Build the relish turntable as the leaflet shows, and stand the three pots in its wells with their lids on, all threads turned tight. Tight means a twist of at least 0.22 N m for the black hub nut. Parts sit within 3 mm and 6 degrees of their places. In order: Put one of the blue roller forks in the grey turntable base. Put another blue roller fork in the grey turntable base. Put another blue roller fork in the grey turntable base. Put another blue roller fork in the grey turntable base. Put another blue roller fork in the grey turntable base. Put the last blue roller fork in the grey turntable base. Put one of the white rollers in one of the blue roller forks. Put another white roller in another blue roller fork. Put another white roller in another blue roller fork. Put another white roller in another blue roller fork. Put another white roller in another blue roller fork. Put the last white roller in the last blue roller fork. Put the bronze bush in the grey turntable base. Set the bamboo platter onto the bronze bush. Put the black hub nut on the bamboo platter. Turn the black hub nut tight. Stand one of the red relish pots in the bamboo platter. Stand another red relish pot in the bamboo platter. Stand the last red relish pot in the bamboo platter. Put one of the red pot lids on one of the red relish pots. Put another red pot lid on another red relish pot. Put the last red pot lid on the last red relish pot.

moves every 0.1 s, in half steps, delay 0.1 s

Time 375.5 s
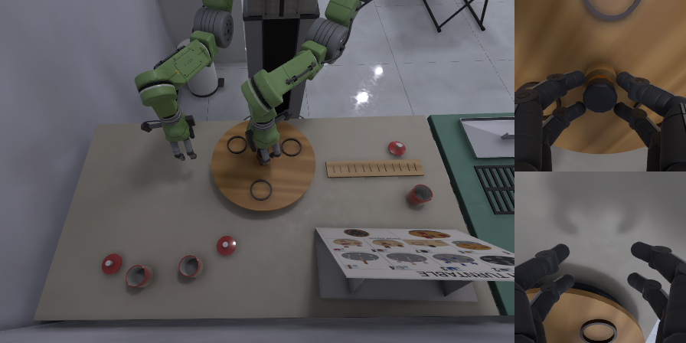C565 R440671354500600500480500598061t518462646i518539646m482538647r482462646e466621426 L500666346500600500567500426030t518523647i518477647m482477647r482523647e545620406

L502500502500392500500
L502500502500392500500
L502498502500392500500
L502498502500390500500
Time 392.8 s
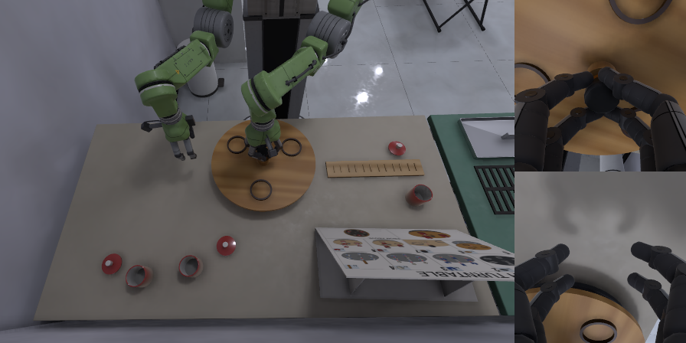C565 R440671354500600500480500598061t518462646i518539646m482538647r482462646e466621426 L501668346501600501403501478002t523504642i518486645m482498642r482510644e546615407

L498492496498532502500t495496497i500523489m500509494r500483491
Lt495498498i500522490m500507495r500483492
Li500521491m500506496r500483493
Lt495500499i500520491m500505496r500484493
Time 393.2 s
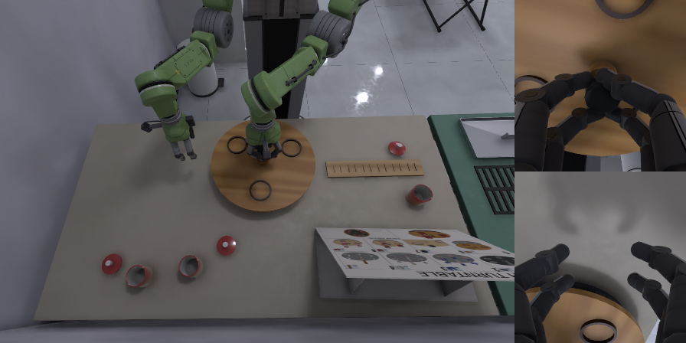C565 R440671354500600500480500598061t518462646i518539646m482538647r482462646e466621426 L501668346500600500401500490001t523503642i518486645m482499641r482511644e546615407

hold
L500492500i500519492m500504497r500485493
L500492500500504500500
Lt495500499
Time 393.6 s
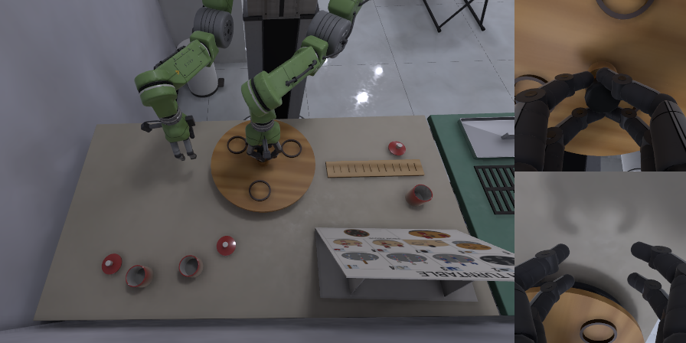C565 R440671354500600500480500598061t518462646i518539646m482538647r482462646e466621426 L501668346500600500400500490001t524503642i518486645m482499642r482511644e546615407

Li500518492
hold
hold
L500492502t496500499i500518493m500503497r500486494
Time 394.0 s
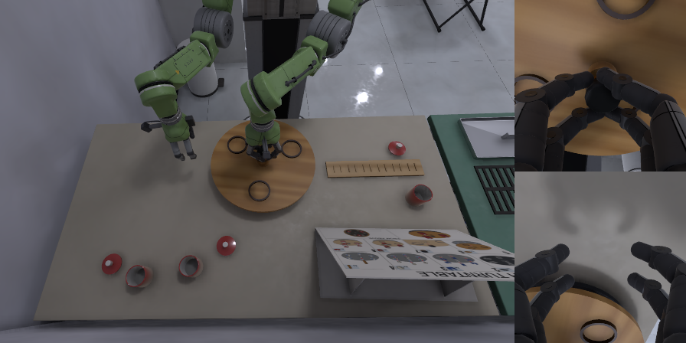C565 R440671354500600500480500598061t518462646i518539646m482538647r482462646e466621426 L501668346501600500400501490002t524504642i518486645m482499642r482511644e546615407

Lt496504501i500511496m500497500r500493497
Lt496512503i500499500m500486503r500504501
Lt496518504i500492501m500479504r500511502
Lt494520504i500491501m500477505r500512502
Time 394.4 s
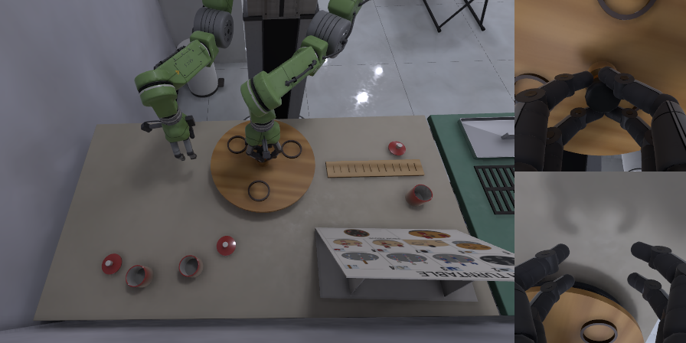C565 R440671354500600500480500598061t518462646i518539646m482538647r482462646e466621426 L501667345500600500400500491013t523512644i518483646m482490644r482515645e546615407

L502498504t495515503i500492501m500481504r500512502
Lt497506501i500497500m500493501r500505501
L504498502t499502500i500497500m500497500r500504500
L502484502t500506500i500492500m500495499r500507500
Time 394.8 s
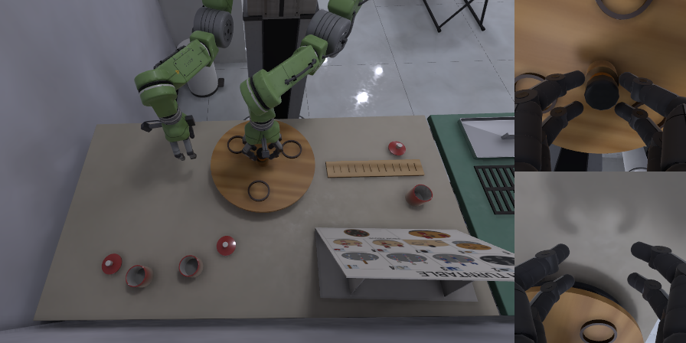C565 R440671354500600500480500598061t518462646i518539646m482538647r482462646e466621426 L500666345500600500400500492033t518526647i518476646m482474647r482525647e546614407

L504468502t501511500i500487500m500489500r500512500
L514464500500498500500t500511500i500488500m500489500r500512500
L528470499t500507500i500492500
L550478491500494500500
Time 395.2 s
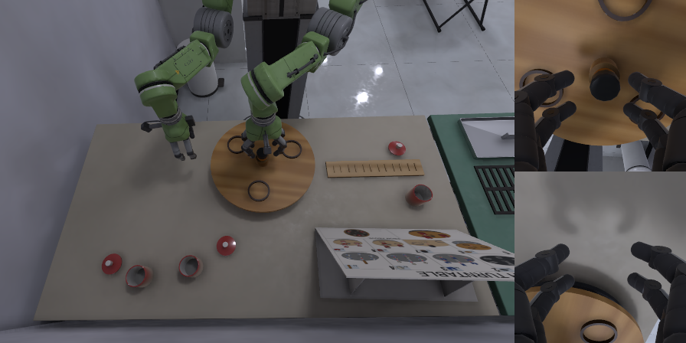C565 R440671354500600500480500598061t518462646i518539646m482538647r482462646e466621426 L503660345500600500400500491057t518537647i518464647m482464647r482537647e547612407

L574484483500490500500
L598490478500488500500
L612494476500486500500
L619498474500486500500
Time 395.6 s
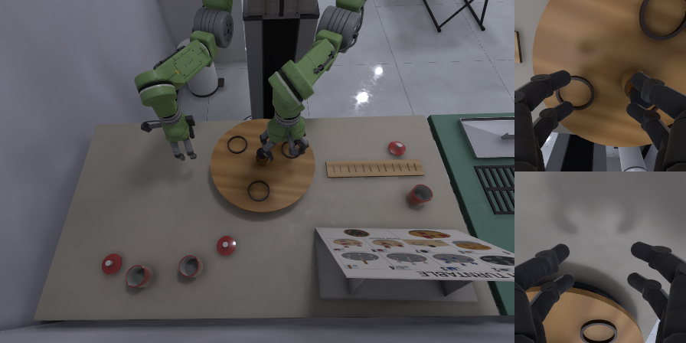C565 R440671354500600500480500598061t518462646i518539646m482538647r482462646e466621426 L521658341500600500402499483059t518538647i518462647m482462647r482538647e554612409

L621502472500486498500
L621504472500486498500
L619508474500484498500
L619510474500484498500
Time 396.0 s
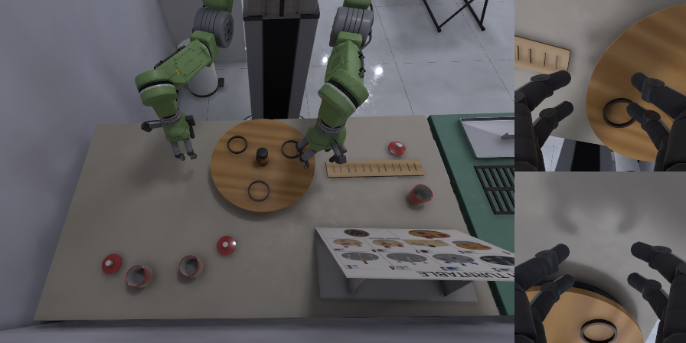C565 R440671354500600500480500598061t518462646i518539646m482538647r482462646e466621426 L546659335499600500404499472059t518538647i518462647m482462647r482538647e562613408

L619510472500486498500
L619512472500486498500
L619514472500486498500
L619516474500486498500
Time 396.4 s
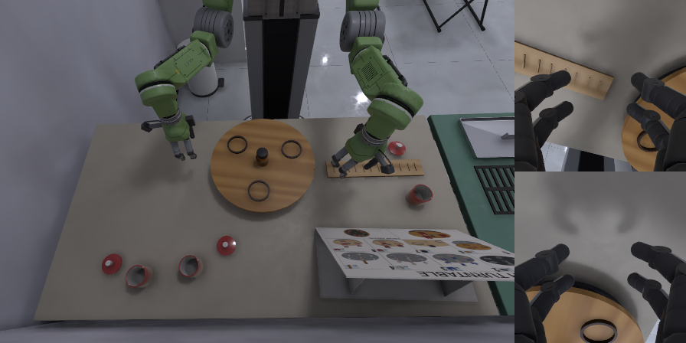C565 R440671354500600500480500598061t518462646i518539646m482538647r482462646e466621426 L570662329500600501407500463059t518538647i518462647m482462647r482538647e569612404

L619516474498486498500
L619518474498484498500
L619518472498484498500
L617520472498486500500
